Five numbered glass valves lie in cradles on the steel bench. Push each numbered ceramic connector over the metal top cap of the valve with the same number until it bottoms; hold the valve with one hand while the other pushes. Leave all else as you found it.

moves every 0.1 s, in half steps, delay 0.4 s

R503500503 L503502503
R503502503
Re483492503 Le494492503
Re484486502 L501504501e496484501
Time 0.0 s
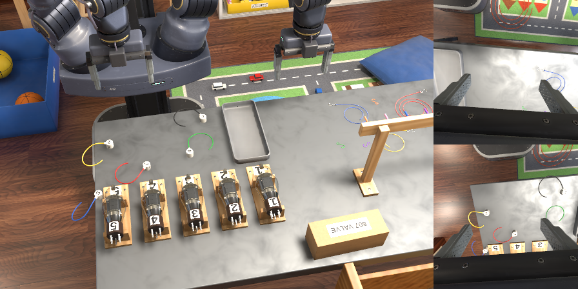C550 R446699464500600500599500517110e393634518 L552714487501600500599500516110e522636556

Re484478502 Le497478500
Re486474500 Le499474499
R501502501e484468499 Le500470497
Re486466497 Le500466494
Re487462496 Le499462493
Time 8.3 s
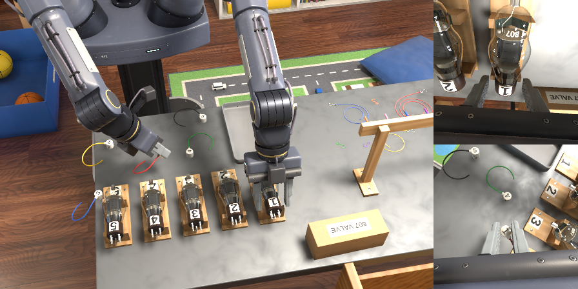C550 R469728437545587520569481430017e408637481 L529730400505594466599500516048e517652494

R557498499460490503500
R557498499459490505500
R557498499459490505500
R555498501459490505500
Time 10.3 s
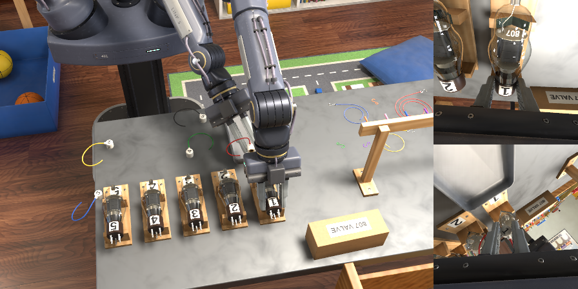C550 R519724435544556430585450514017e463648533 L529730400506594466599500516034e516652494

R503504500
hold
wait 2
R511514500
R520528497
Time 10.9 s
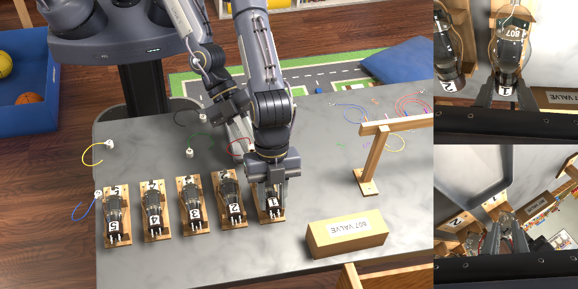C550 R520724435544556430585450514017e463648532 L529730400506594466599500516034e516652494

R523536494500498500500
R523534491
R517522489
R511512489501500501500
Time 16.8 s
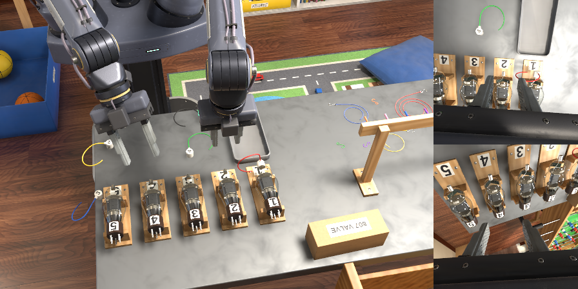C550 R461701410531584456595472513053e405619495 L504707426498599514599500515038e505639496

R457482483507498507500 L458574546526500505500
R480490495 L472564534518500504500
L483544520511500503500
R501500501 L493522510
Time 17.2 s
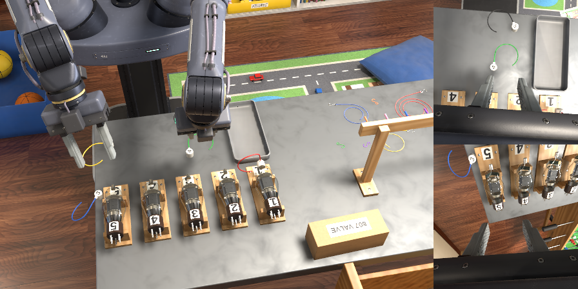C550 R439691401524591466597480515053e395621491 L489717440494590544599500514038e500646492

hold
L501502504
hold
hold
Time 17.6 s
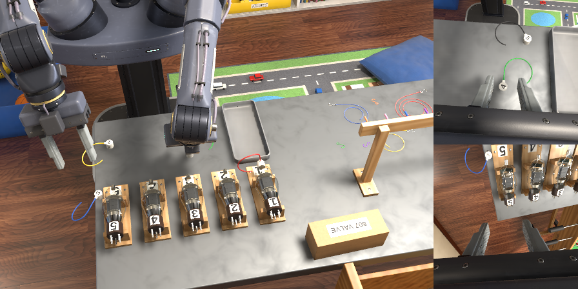C550 R433689399522593469597482516053e394622489 L482728447492583556599500514038e497654488

L503518503
L503532503
L503540503
L501534501
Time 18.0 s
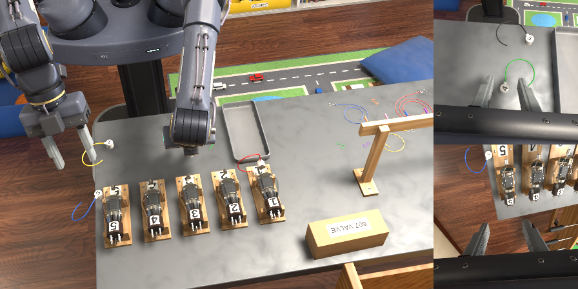C550 R433689398522593469597482515053e394622489 L482730447492582557599500514038e497654488

L501530504
L501526504
L503516503
hold
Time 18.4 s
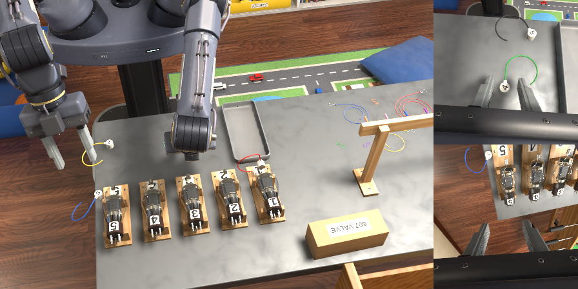C550 R433689398522593469597482515053e394622489 L482736447492582557599500514038e497657487

hold
L500500503500500500462
hold
hold
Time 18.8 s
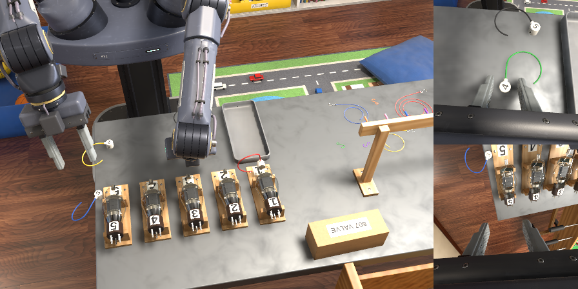C550 R433689398522593469597482515053e394622489 L482740447492582557599500514038e497660486

hold
hold
hold
hold
hold
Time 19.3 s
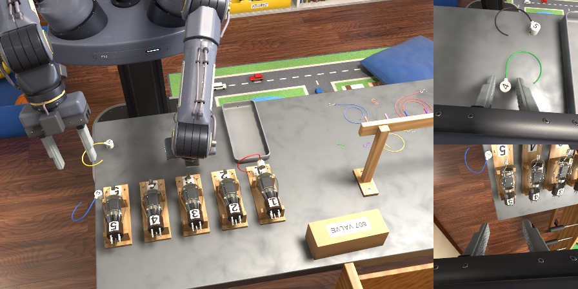C550 R433689398522593469597482515053e394622489 L482740447492582557599500514025e497660486

L503480503
L501458501497500500500
L496444496486496500500
L490446493476492502500
L489464489466490503500
L487490485462490505500e514432534
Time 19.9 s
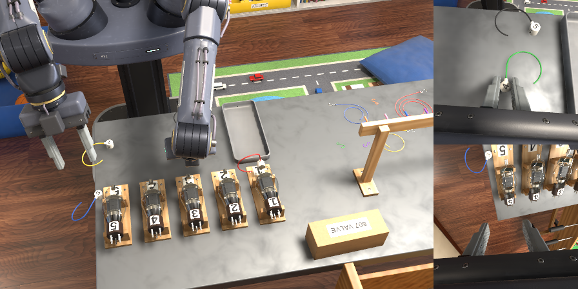C550 R433689398522593469597482515053e394622489 L482739447492582557599500514017e497660486

L486502483460490506500
R504504501 L487504482459490505500
R517516500 L489502483459488505500
R531532497 L489500483459488505500
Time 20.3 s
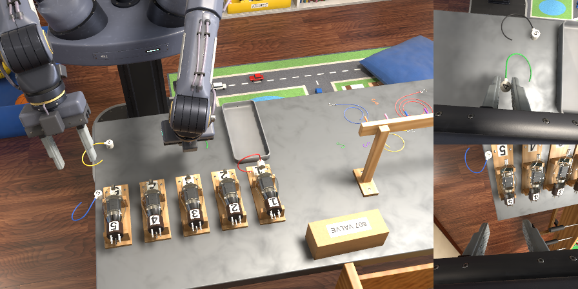C550 R433689398522593469597482515053e394622489 L480728445489590543598503518017e499645492

R552552492 L489500483459488505500
R568570491 L487500482459490505500
R579580491 L487498482459490505500
R581582489 L487498482459490505500
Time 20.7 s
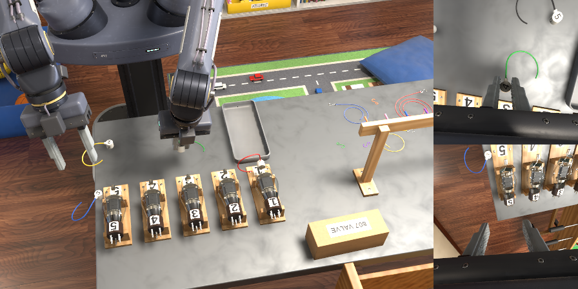C550 R434690398522593469597482515053e395622489 L477729441484597516597512523017e504633499

R579582488 L489496483460490506500
R576580488497498500500 L489496483460490506500
R566574489 L490496482459488505500
R551564488 L490496482460488503500
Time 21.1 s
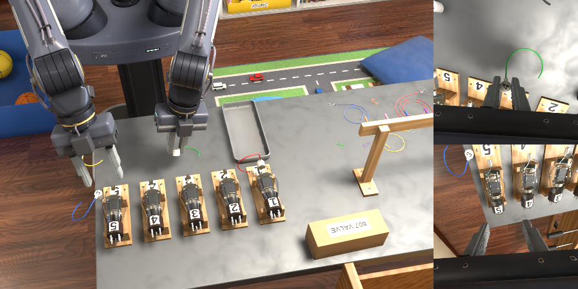C550 R446703396521593469597483515053e403631484 L474729437481597486594522525017e507625506

R532556487500500500500 L489494483460490503500
R520548489 L489494483459490505500
R511536489 L490494485459488505500
R508526491499500499460 L490494485459488505500
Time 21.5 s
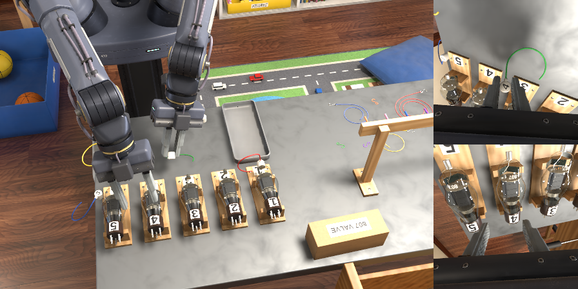C550 R461719393521593469597483516053e414645479 L471728434479589459591532524017e505620510

R504514496499500499460 L493492485460490503500
R503504500500500500460 L494492486463490503500
R504500501 L496494490470492502500
R504500501500500500460 L497498494479494502500
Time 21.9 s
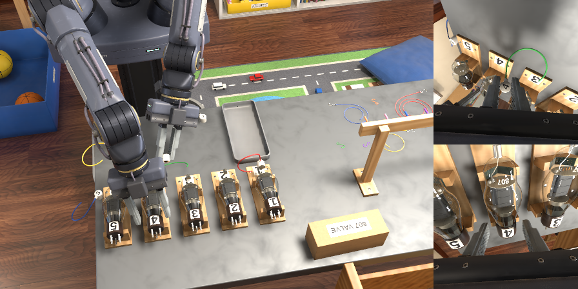C550 R465729391521593469597483516053e419656476 L468726430481573435588542521017e496618510

R501502501500500500466 L501500499487496502500
L503500500
hold
hold
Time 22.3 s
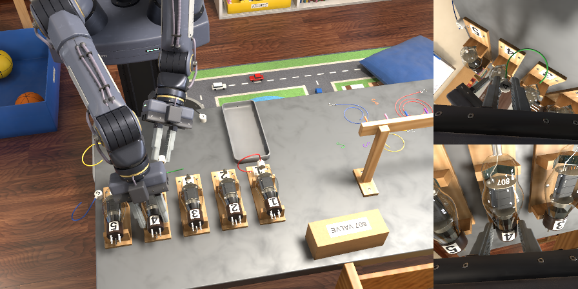C550 R466730390522593469597483516039e419658476 L466725427484556419586548516017e485621506

hold
hold
hold
L490514496503502500500
L480526489504504501500
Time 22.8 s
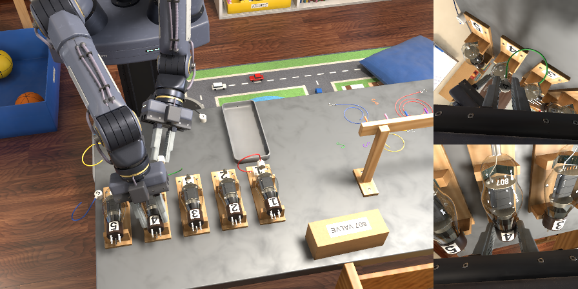C550 R466730390522592469597482516034e419658476 L466724427486549414586550514017e483623505

L472534483504504501500
L474532483504504501500
L483524483
L494514486
L500504492e470506499
hold
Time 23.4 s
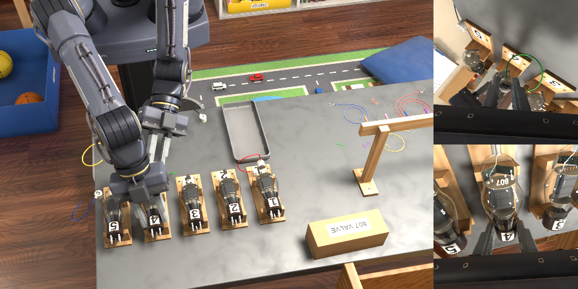C550 R466730390522592469597482516034e419658476 L462728424484551416586550514017e481626502

L503500500500500500500
hold
hold
L504502501
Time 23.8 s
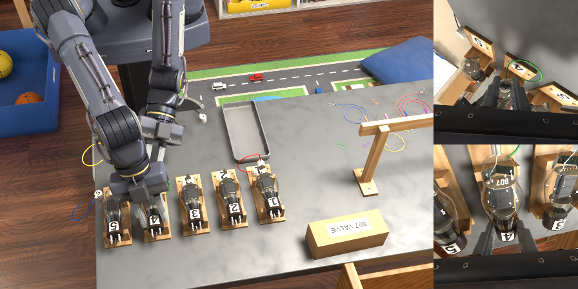C550 R466730390522592469597482516034e419658476 L460732421483552417586550513017e479629500

L506502500
L506502497
L506500497
L504500496
L503500494
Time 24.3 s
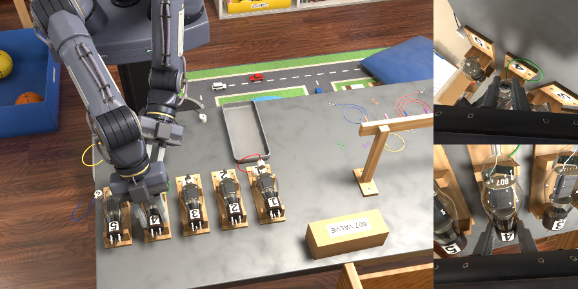C550 R466730390522592469597482516034e419658476 L460732421483553417586550514017e479629500

L504502496500498500500
hold
hold
L504502496
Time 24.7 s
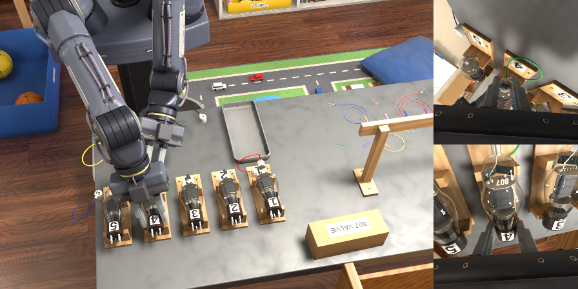C550 R466730390522592469597482516034e419658476 L460732420483553417586550514017e480629500

R501502504 L506502491
R500502506 L506502489
R502504510 L507502484500500500500
R500506511 L507502482
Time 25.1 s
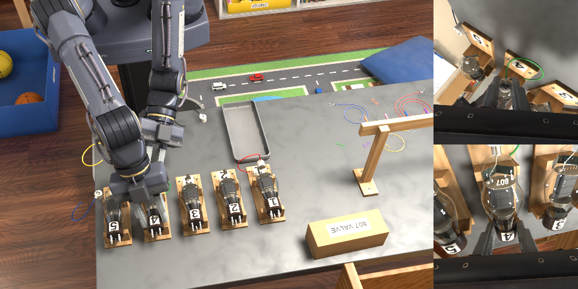C550 R466730390522592469597482516034e419658476 L460731419483553417586550514017e479629500

R500506514 L507502482
hold
hold
R502506513 L506500491
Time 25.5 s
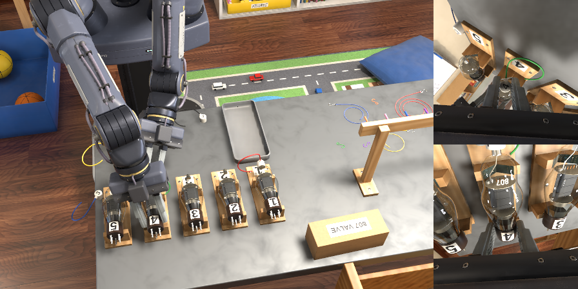C550 R466730390522592468597482516034e419657476 L460732419483553417586550514017e480630499

R503506508 L504500496
R503504503 L504500501
R503502500 L504502504
L503502506
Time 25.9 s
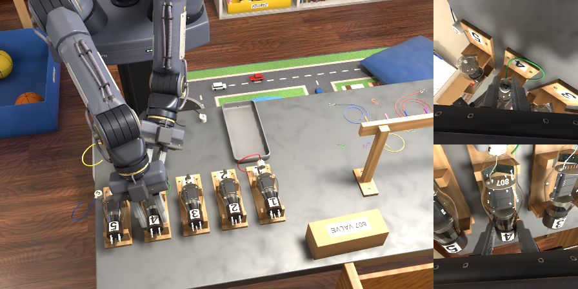C550 R466730390522592467597482516034e419656476 L460732418483553417586550514017e480630499

R501500499
hold
hold
R501500499499500501519 L503504506501500499517
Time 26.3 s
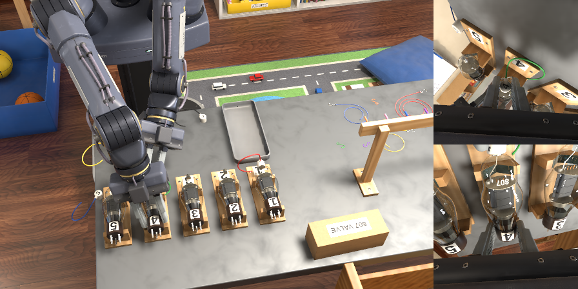C550 R466730390522592469597482516034e419658476 L460731418483553417586550514017e480630499

hold
hold
L503502506501500501500
hold
hold
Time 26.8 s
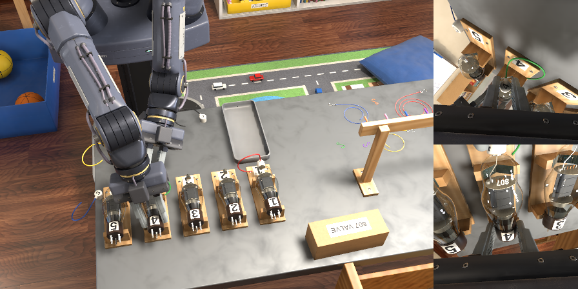C550 R466730390522593469597482516034e419658476 L460731418483553417586550514017e480630499

hold
hold
hold
hold
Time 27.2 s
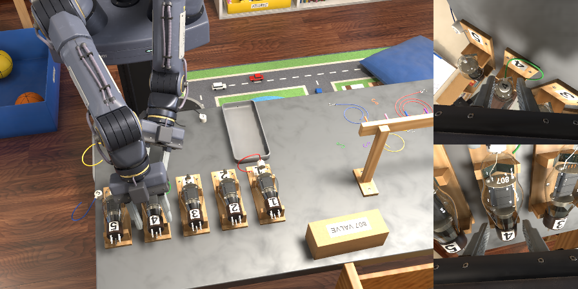C550 R466730390521592469597483516053e419659476 L461732418483553417586550514034e480630499

R503500500
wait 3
R499482507500500500475 L499496521500500500519
R493462513 L498484537
R485434521506504497500 L503454534504502496500
R478420526513510496500 L514430517510502493500
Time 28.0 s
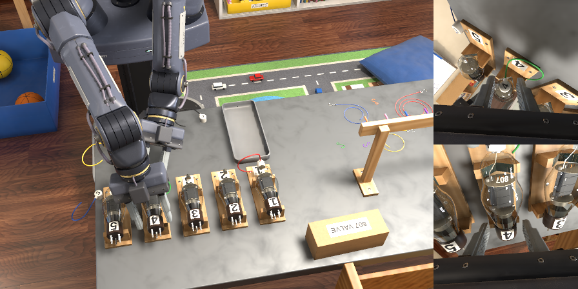C550 R466730390521592469597483516053e420659476 L461732418483553417586550514034e480630499

R472420526521516493500 L525414488517504489500
R469436526525520491500 L538414467525506486500
R468456524528522488500 L546426450530506481500
R469468526530524490500 L552446447532508478500
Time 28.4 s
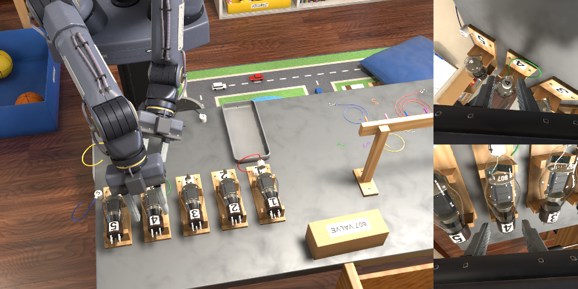C550 R465725391522593469597483516051e417651477 L460729423483554417586549514034e480625503

R468478527530524490500 L553468446535508478500
R469486526530522490500 L556486449535508478500
R468494527530522487500 L555506447535508478500
R466502526531524488500 L555524447534508477500
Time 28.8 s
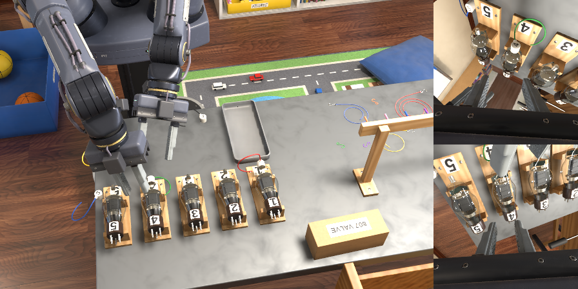C550 R458709397525595482597474499028e412644478 L466710418487568428591537518053e488614514

R469504526530524490500 L552552453531506480500
R472506526528522488500 L545570460528506483500
R468512527528522488500 L534572471520504489500
R469520526530522490500 L518550484510502493500
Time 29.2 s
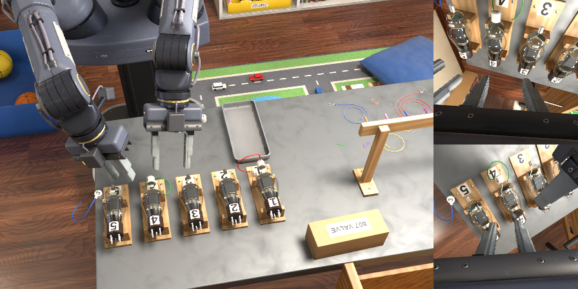C550 R451705402531595497592469477028e406644477 L477706406495584447597518519053e492621507

R469524529530524490500 L511528494
R471532527528524488500
R469540526528522488500
R469552526530522490500
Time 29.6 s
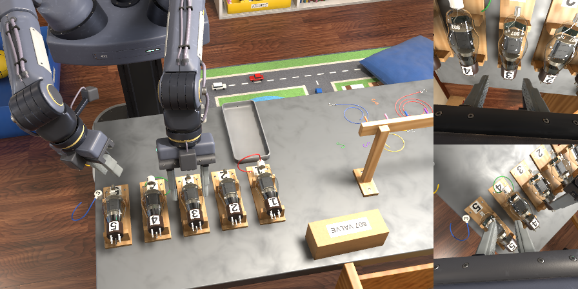C550 R444707407539591510584469456028e399644475 L485718397504593465599502517053e490639493

R471564524530522490500
R475568520524520490500
R480562517518516493500
R487548513513510496500
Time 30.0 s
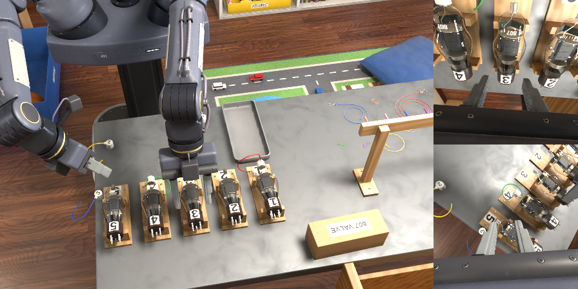C550 R438713411549585521573473437028e391646474 L486721396506594466599500516053e490643491

R496524507
hold
R503500503
hold
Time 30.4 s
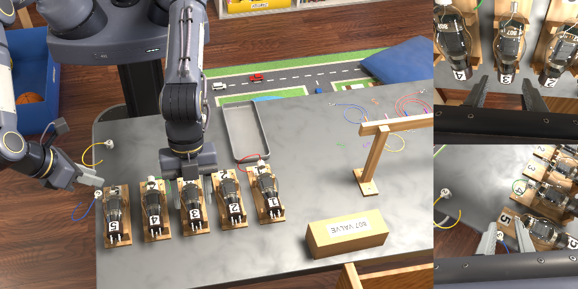C550 R432726415558577528561481423028e384652471 L486721396506594466599500517053e490643492

hold
hold
R501500504
hold
R501500504
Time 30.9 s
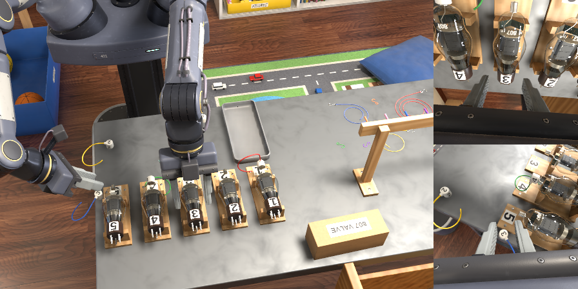C550 R432729416559576529560483422028e383654470 L486721396505594466599500517053e490643492

R501500504
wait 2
R501516504500502500500
R501530504
R501534504
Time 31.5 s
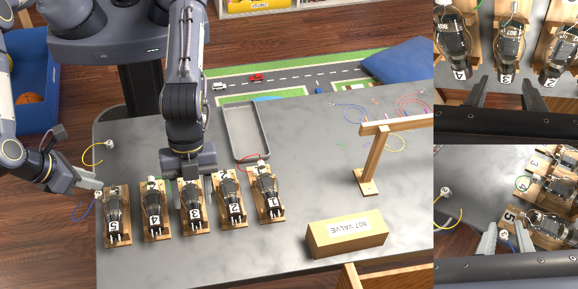C550 R431729416559576529560483422028e383654471 L486721396506594466599500517053e490643492

R503528503499500499500
R501524504
R501522504
R503518503
